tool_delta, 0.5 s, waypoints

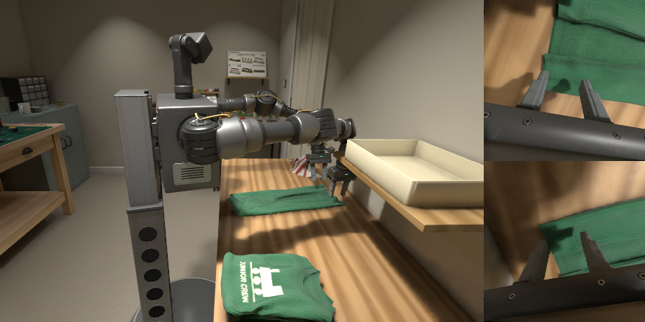R 419 508 1016, -5 100 8, -97 -3 -23, 46. L 383 505 1165, 6 94 -35, -97 -2 -24, 46. Base. Camera 566, 1 34 94, 100 -2 0

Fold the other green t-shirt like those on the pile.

R500492508499500500500 L496492507499501500500 B501500500
